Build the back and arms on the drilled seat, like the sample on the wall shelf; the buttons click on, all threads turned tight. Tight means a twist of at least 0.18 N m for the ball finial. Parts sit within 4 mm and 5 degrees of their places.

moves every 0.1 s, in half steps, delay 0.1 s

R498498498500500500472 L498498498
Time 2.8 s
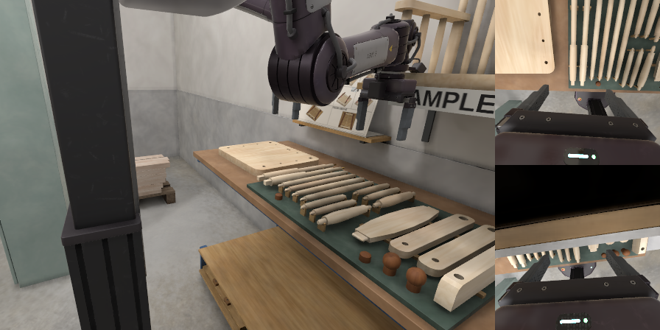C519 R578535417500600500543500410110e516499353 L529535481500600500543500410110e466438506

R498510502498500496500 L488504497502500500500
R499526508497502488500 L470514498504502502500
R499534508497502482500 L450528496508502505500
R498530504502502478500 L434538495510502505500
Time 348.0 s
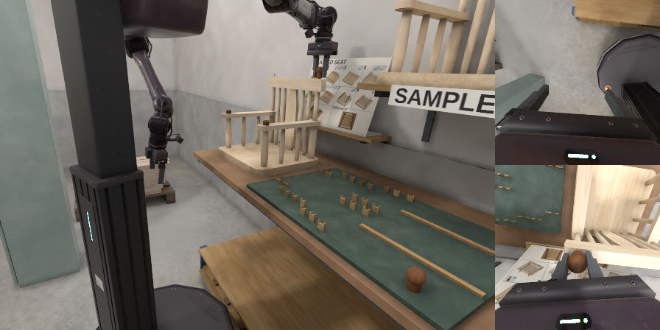C519 R571505546500600500433500574031e518447476 L407604515482597514551521417110e386478545

hold
hold
R499498492502480500500
R499498492502438500500
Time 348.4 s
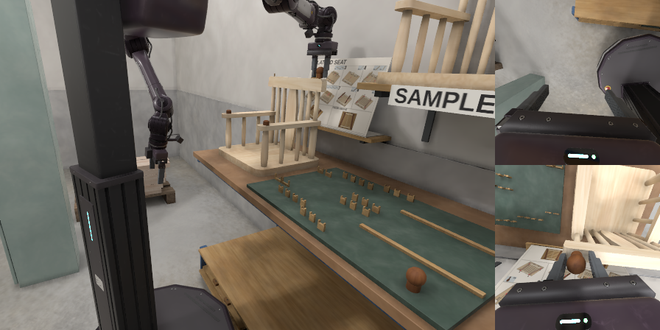C519 R571504546500600500428500570042e518448476 L407604515482597514551521417110e386478545

R499500492500408500500e507532489
R499498492500396500500
R499498492500394500500
R499498492500396500500
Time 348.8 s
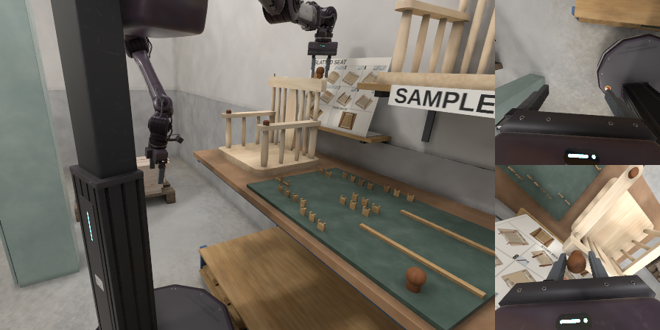C519 R571505546500600500400500502042e519456473 L407604515482597514551521417110e386478545

R496498494500396500500
R498498494500396500500
R498498494500396500500
R498498494500396502500
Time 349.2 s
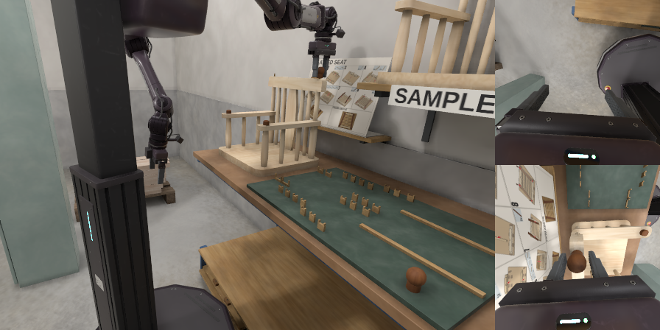C519 R571504546501600500429500430042e520460470 L407604515482597514551521417110e386478545

R498498494500396502500
R498498496502394500500
R498500494502396500500
R498498494500396500500e518466501
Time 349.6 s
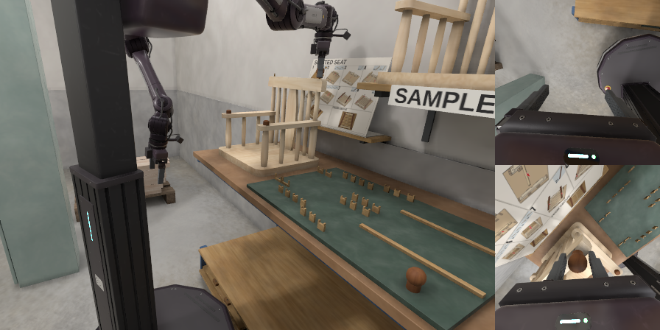C519 R571505546500600500500500400042e522459469 L407604515482597514551521417110e386478545

R498496494500396500500
R496496494500396500500
R496498494500396500500
R498498494500396500500
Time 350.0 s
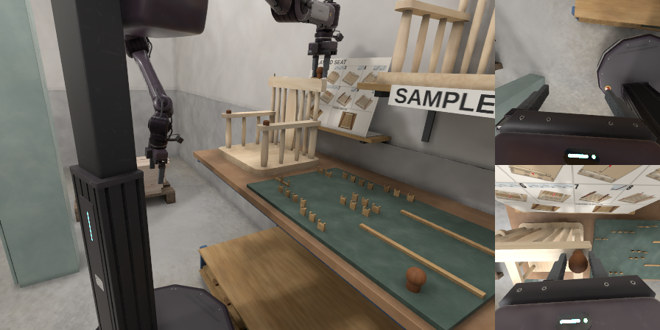C519 R571505546500600500572500431042e526452469 L407604515482597514551521417110e386478545

R498498494500394500500e510462503
R496498494500394500500e504480500
R495496492500396500500e500494502
R497496492500396500500e498500504
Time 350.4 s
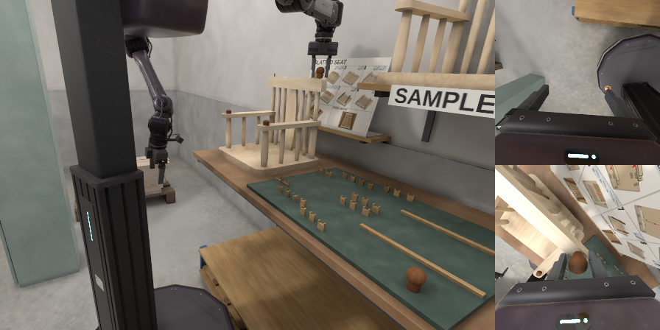C519 R571504546500600500600500503042e527448470 L407604515482597514551521417110e386478545

R496498494500396500500e498498504
R496500494500394500500e500492502
R496498494500394500500e500494500
R497498492500394500500e500498500
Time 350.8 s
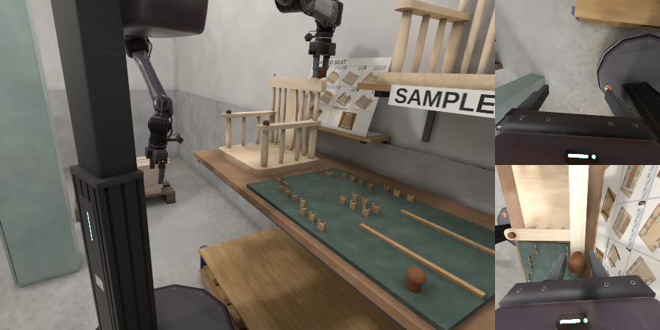C519 R571504546500600500567500574042e527448470 L407604515482597514551521417110e386478545

R497498492500394500500e500498500
R497498492500396500500e500494500
R496496494502396500500e500496500
R496498494502394500500e500496502
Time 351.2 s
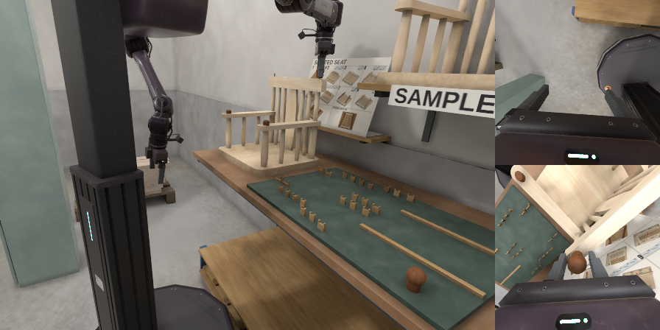C519 R571504546500600500494500600042e527448470 L407604515482597514551521417110e386478545

R497498492500394500500e500494502
R497498492500394500500e500494502
R496498494500394500500e500488504
R496498494502394500500e502490502
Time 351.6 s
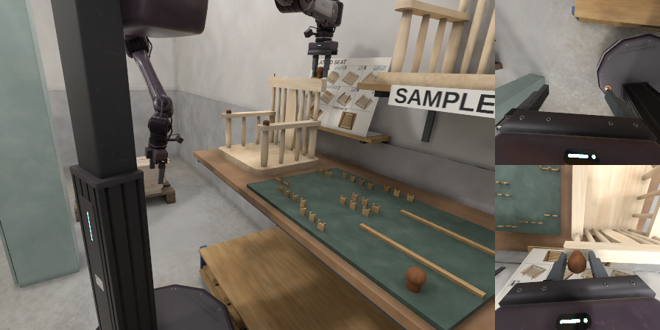C519 R571505546500600499424500565042e527447470 L407604515482597514551521417110e386478545

R496496494502414500500
R497496492500456500500
R499496492
hold
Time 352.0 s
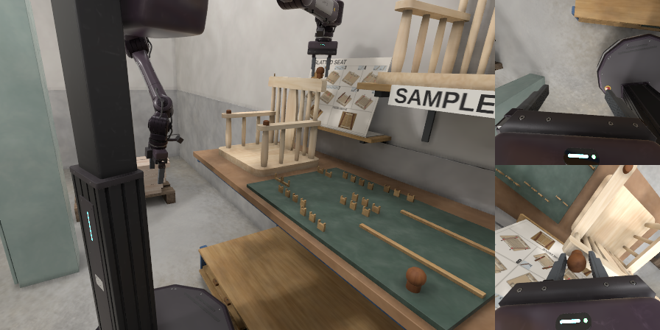C519 R571504546500600499405500530042e527445470 L407604515482597514551521417110e386478545

hold
R496498494502502500460
R496498494502502500460
R497498492500500500460
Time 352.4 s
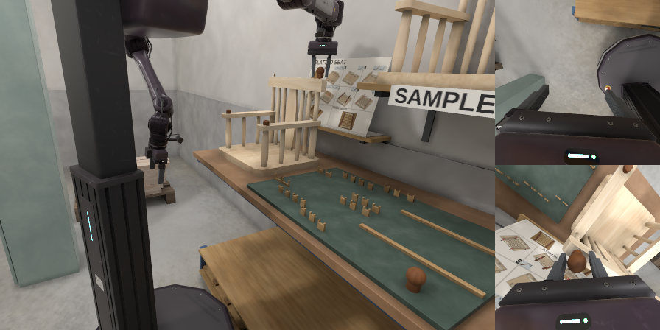C519 R571504546500600500405500531042e528445470 L407604515482597514551521417110e386478545

hold
R497498492500500500468
hold
R497498492500520500500
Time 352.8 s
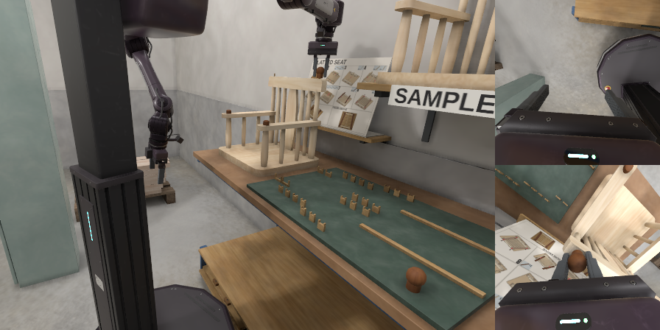C519 R571504546500600500405500531030e528445470 L407604515482597514551521417110e386478545

R496498494500562500500e492524499
R494498494500594500500
R495498492500604500500
R495498492500604500500
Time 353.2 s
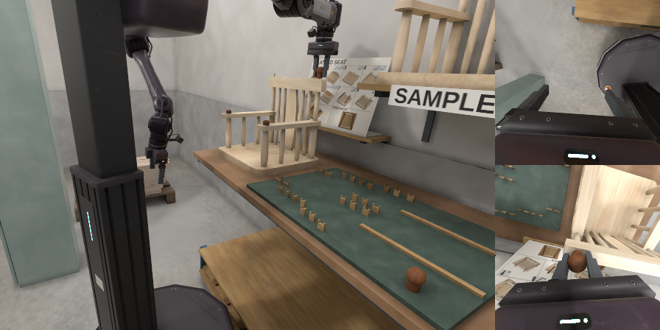C519 R572504546500600500440500580030e525453469 L407604515482597514551521417110e386478545

R494498494500604500500
R496498494500606500500
R496498494500606500500
R496498494500604500500
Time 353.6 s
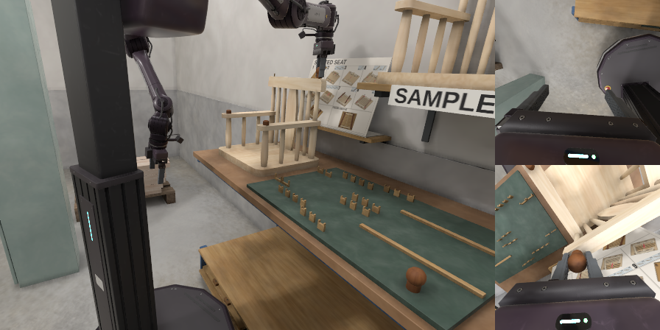C519 R571504546500600500516500599030e522459469 L407604515482597514551521417110e386478545

R496498494500604500500
R498498496500604500500
R498498496500604502500
R498498494500606502500
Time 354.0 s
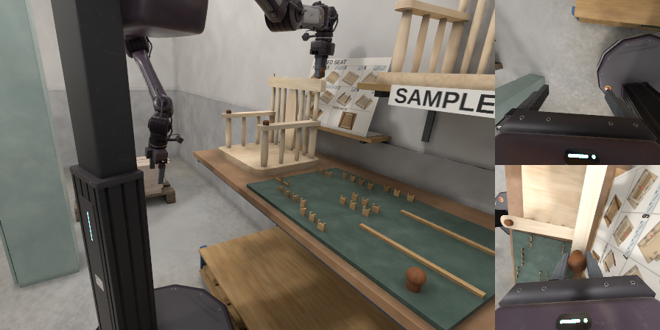C519 R571504546500600500582500558030e520460470 L407604515482597514551521417110e386478545

R496498494500606500500
R496498494500604500500e494460520
R498498494500604502500
R498498494500604502500
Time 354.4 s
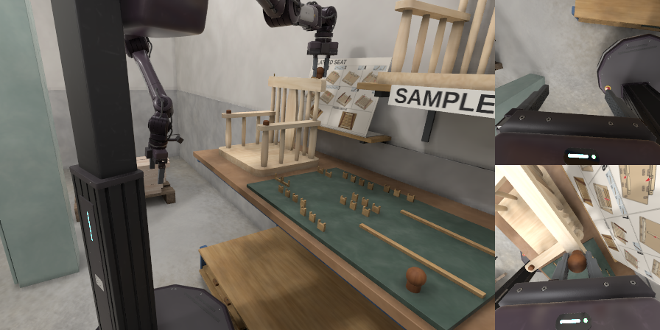C519 R571504546500600500598500481030e519454473 L407604515482597514551521417110e386478545

R496498494500604502500
R497498492500606502500e500472506
R497498492500606502500e502490500
R497498492502606502500e500496500
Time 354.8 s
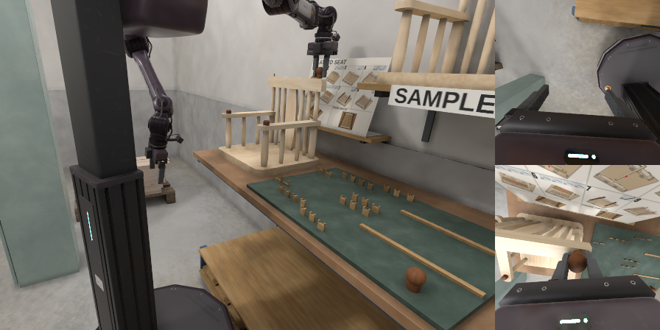C519 R571504546500600499555499417030e518448475 L407604515482597514551521417110e386478545

R497498492502606500500e504498500
R496498494502604500500e502496500
R496498494502604500500e502494500
R498498494502606500500e504500498
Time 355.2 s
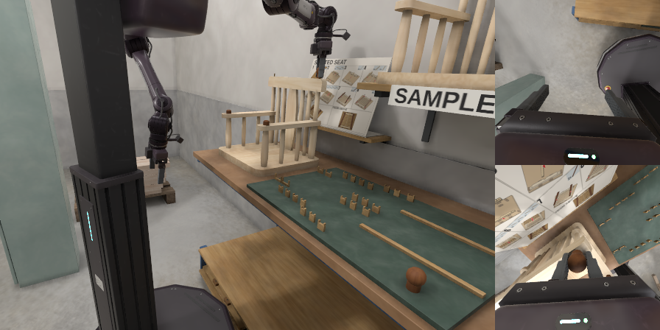C519 R571504546500600500479500402030e518448475 L407604515482597514551521417110e386478545

R498498494502606500500e506500498
R498498494502606500500e502496500
R498498494502606500500e502494500
R498498494502606500500e502494500
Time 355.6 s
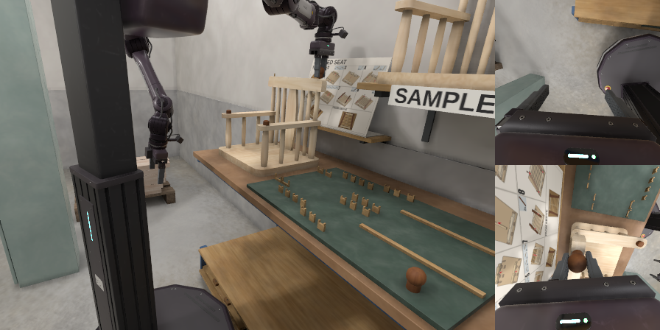C519 R571504546500600500415500447030e518448475 L407604515482597514551521417110e386478545

R499498492502606500500e502496500
R497498492500606500500e502502498
R496498494500606500500e502500498
R499500492500606500500
